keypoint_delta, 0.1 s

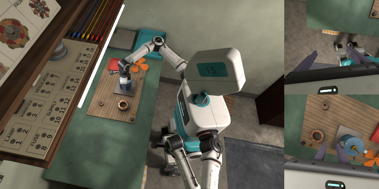R -65 1106 761, 0 100 0, -1 0 100, 40. L 191 1023 241, 0 100 0, -9 0 100, 128. Base. Camera 2103, 5 84 54, 100 -6 0

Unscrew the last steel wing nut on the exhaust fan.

R513500515501500500501500500 L500500500 B500500500
